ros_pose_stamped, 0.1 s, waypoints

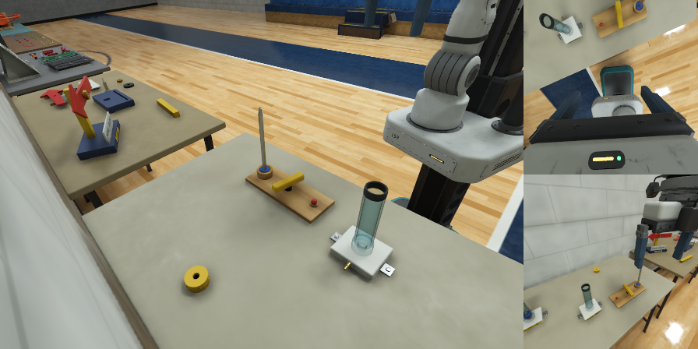R 406 61 401, 0 0 -100, 0 -100 0, 110. Base. Camera 903 509 519, -31 -73 -61, -90 44 -7
pose: {position: {x: 0.4058, y: 0.0607, z: 0.4005}, orientation: {x: 1.000, y: 0.000, z: 0.001, w: 0.000}}
gripper: {position: 0.1100}
base: {forward: 0.0000, left: 0.0000, turn_left: 0.000}

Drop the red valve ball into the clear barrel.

pose: {position: {x: 0.4079, y: 0.0607, z: 0.3996}, orientation: {x: 1.000, y: 0.000, z: 0.000, w: 0.000}}
base: {forward: 0.0412, left: 0.0000, turn_left: 0.000}
